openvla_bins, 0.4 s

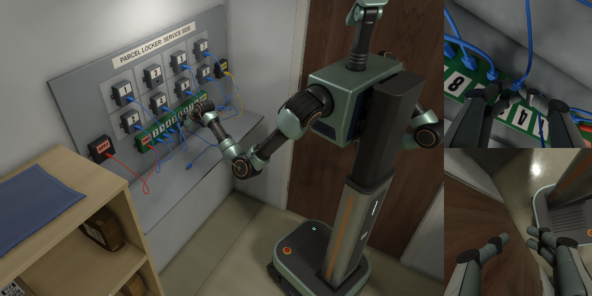R 739 156 1595, 32 82 47, -86 46 -23, 27, tips 0 -23 145, 12 22 147, -12 21 146. L -204 -104 1522, -55 27 79, -24 85 -46, 0, tips 0 10 145, 12 -15 147, -12 0 142. Base. Camera 1849, -5 -78 -62

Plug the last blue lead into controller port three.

128 128 128 128 128 128 54 128 128 128 128 128 128 128 128 128 125 127 130 128 128 128 0 128 126 126 128 129 127 128 129 127 128 128 128
